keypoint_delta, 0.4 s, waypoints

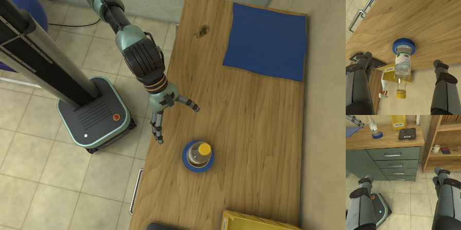R -583 576 -158, 85 52 -7, -11 6 -99, 126, tips 0 -75 146, 12 74 147, -12 74 147. L 14 601 143, 36 82 -46, 77 2 63, 126, tips 0 75 145, 12 -74 146, -12 -74 146. Camera 1608, 0 96 27, 100 0 0

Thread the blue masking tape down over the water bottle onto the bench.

done
